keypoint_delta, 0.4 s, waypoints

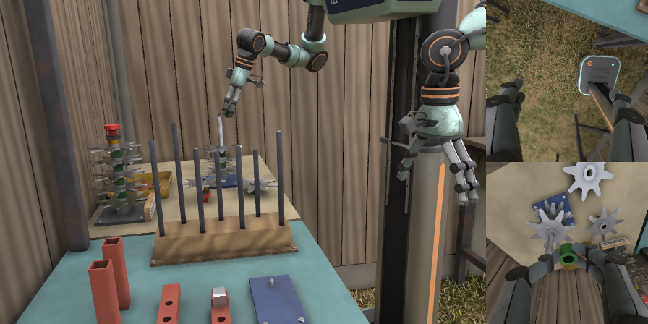R -53 155 1272, -35 94 5, -15 -1 -99, 16, tips 0 -17 144, 12 15 146, -12 17 146. L 337 234 666, 0 100 1, -36 -1 93, 126, tips 0 75 145, 12 -74 147, -12 -74 147. Base. Camera 422, -1 25 97, 100 5 0

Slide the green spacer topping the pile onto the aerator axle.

R471484542492497493495497522t500517492i500486494m500485494 L500499501499501500499501500 B500499500
